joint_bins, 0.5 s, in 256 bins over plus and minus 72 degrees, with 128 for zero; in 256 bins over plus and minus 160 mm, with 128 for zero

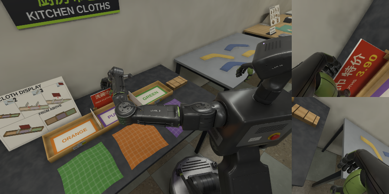R joints 103 79 -83 132 -100 75 -136, 397 -269 205, 0 1 -100, 98 19 0, 45, tips 15 17 124, 21 77 126, 4 77 126, -12 78 122, -27 79 110. L joints 75 77 -67 75 57 -65 14, 498 645 136, -11 31 -94, -94 -33 0, 46, tips 15 -16 124, 21 -77 125, 4 -78 125, -12 -78 122, -27 -80 109. Torso joints 352. Base. Camera -306 500 764, 74 -11 -66, -16 -99 -2

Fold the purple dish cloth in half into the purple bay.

124 121 126 129 121 127 137 121 128 128 128 128 128 128 128 128 128 128 128 128 128 128 128 139 125 135 127 128 112 119 121 128 128 128 128 128 128 128 128 128 128 128 128 128 128 128 128 128 128 128
